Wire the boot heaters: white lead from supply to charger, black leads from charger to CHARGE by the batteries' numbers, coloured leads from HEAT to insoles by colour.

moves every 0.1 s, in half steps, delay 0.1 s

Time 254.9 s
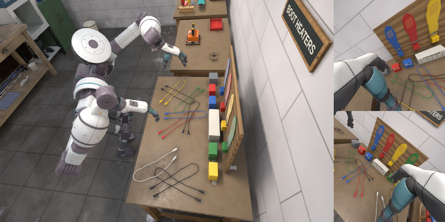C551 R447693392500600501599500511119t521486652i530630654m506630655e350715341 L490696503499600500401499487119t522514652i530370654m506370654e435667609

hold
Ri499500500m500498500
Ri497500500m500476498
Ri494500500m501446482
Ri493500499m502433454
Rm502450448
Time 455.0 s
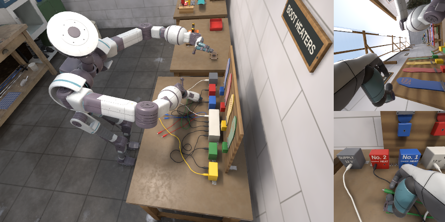C551 R524782504507585553592515464010t524537633i526579635m508554593e455683390 L554687524573506432553557562011t524464633i526420636m509446593e430694624

hold
Rt500503500i501496500
Rt500502500i500501500
Rt500502500i500501500
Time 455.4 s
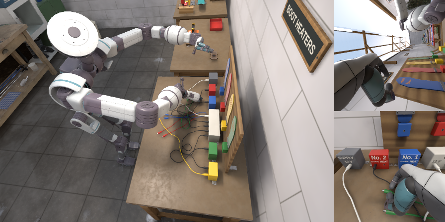C551 R525782504507585552592515464004t524542633i527577635m508554593e455683390 L554687524573506432553557562011t524464633i526420636m509446593e430694624

Rt500503500
Rt500503500
Rt500503500
Rt500503500
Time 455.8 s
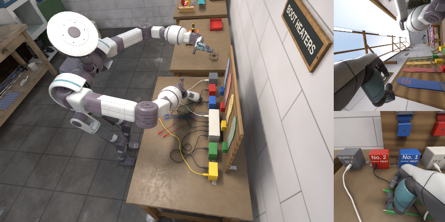C551 R525782504507585553592515464001t524544633i527578635m508554593e454684390 L554687524573506432553557562011t524464633i526420636m509446593e430694624

Rt500499499i500499500
Rt500501498i500497499m500500498
Rt500502498i500496499m500500496
Ri500496499
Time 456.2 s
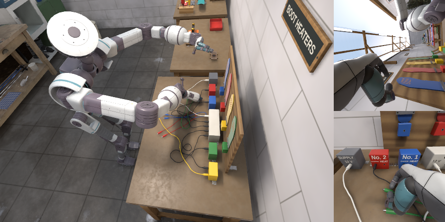C551 R525782504507585553592515464000t524546632i526578634m508554592e455684390 L554687524573506432553557562011t524464633i526420636m509446593e430694624

Rt500503499i500496499m500500496
Rt500502500m500500496
Ri500497499
Rt501503499i501496499m500500498
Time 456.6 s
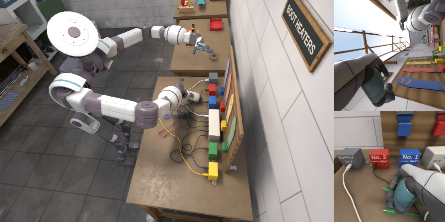C551 R525782504507585553592515464000t524547632i527575634m508555587e455684390 L554687524573506432553557562011t524464633i526420636m509446593e430694624

R497498501t501504499i501495499m500500498
R497488501t501504498i501495498
R499474502t501505498i501494498m500500498
R500460500t501506497i501493497m500500498
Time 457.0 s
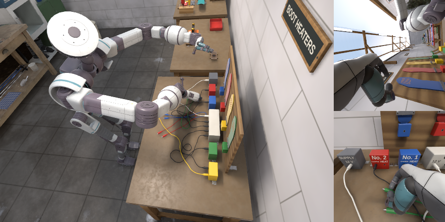C551 R524781504506585553592515464000t525547632i527575634m508555584e454683390 L555687524573506432553557562011t524464633i526420636m509446593e430694624

R500456500t501505498i501494498m500501497
R500458500t500504498i500496498m500500497
R500470500m500501497
R502484501
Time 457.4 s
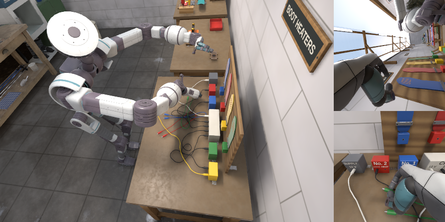C551 R524772504507585553592515464000t524547632i527574635m508555581e454678389 L554687524573506432553557562011t524464633i526420636m509446593e430694624

R500498500m500501498
hold
hold
R492480512e503480508
R484454526e504464515
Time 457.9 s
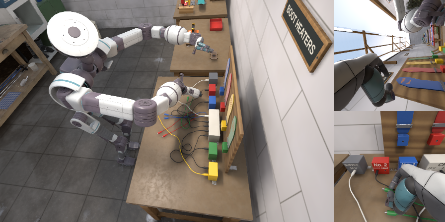C551 R524771504506585553592515464000t524548632i527575635m508556579e454677388 L554687524573506432553557562011t524464633i526420636m509446593e430694624

R472418544i501495498e504442521
R464394556i501496498
R460380561500502500500
R458378560499504502500t501505498i501494498
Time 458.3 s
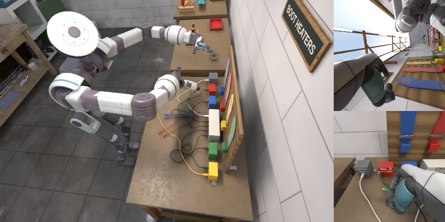C551 R519757512507585553592515464000t524548632i527574635m508556579e455666392 L555687524573506432553557562011t524464633i526420636m509446593e430694624

R459376554500508500500t501507497i501493497e496418533
R459374547503510499500t501508496i501492496
R458372540504512495500t502509496i502491495
R460368535508514492500t502510495i502490494e484424521
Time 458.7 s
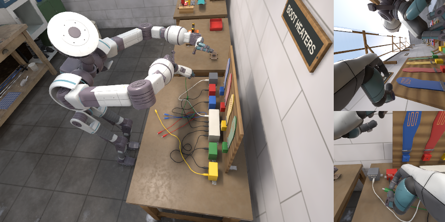C551 R510732523510584553590515459000t524548632i527574635m508556579e454651398 L555688524573506432553557562011t524464633i526420636m509446593e430695624

R461368529510518491500
R461366524511520490500t502511495i502489494
R460368515513522490500
R463366510515522491500e473430507
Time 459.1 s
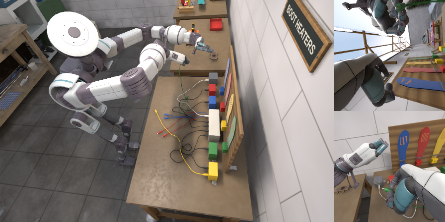C551 R502704529522579557585513450000t524548632i527574635m508556579e450637401 L554687524573506432553557562011t524464633i526420636m509446593e430694624

R464366502517524492500e468428503
R464364493516524494500
R464370482515526496500
R467372470516526498500
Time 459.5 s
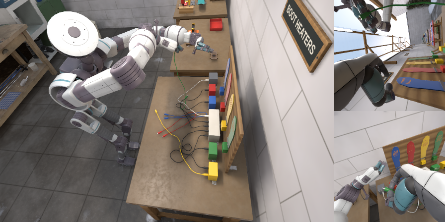C551 R495677529536571560577515438000t525548632i527574635m508556579e444623402 L554687524573506432553557562011t524464633i526420636m509446593e430694624

R472386455514524502500e458448471
R478400437514524504500
R483428425510522507500
R489454421508518508500
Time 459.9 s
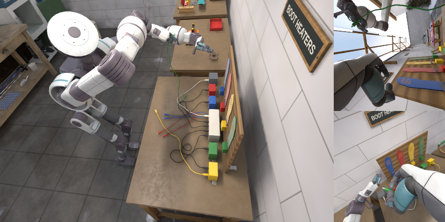C551 R489653521546565561565522427000t525548632i527574635m508556579e436612396 L554687524573506432553557562011t524464633i526420636m509446593e430694624

R496478435506514507500
R501492454505510504500
R503500479
Rt501507497i501492496
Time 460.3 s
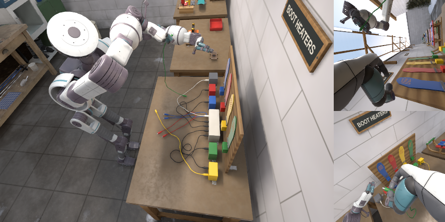C551 R487646508550564559556528422000t525548632i527574635m508556579e431611387 L554687524573506432553557562011t524464633i526420636m509446593e430694624

Rt500504499i500495498
hold
R501500498t501504498
hold
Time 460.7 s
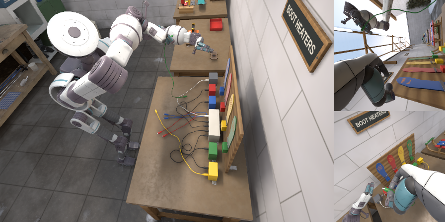C551 R487647507550564559556528422000t524548633i527574635m508556579e431612386 L554687524573506432553557562011t524464633i526420636m509446593e430694624

hold
hold
hold
hold
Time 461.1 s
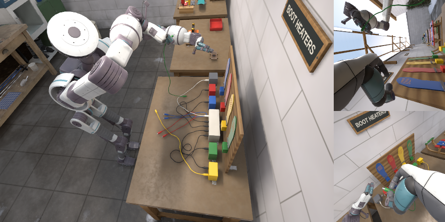C551 R488647507550564559556528422000t525548633i527574635m508556579e431612386 L554687524573506432553557562011t524464633i526420636m509446593e430694624

hold
hold
hold
hold
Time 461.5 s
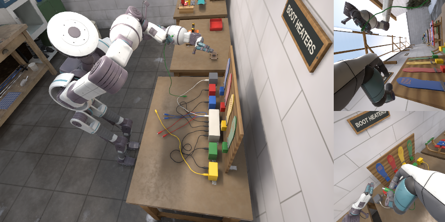C551 R488647507550564559556528422000t525548633i527574635m508556579e431612386 L554687524573506432553557562011t524464633i526420636m509446593e430694624

hold
hold
hold
hold
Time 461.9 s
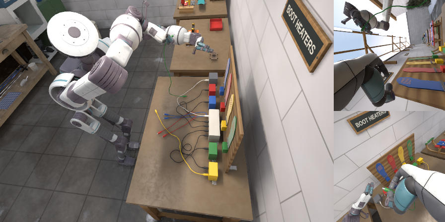C551 R488647507550564559556528422000t525548633i527574635m508556579e431612386 L554687524573506432553557562011t524464633i526420636m509446593e430694624

hold
R500516480 L498504486
R502534455e491518457 L499510469
R505558421500502500500e486534428 L497516442
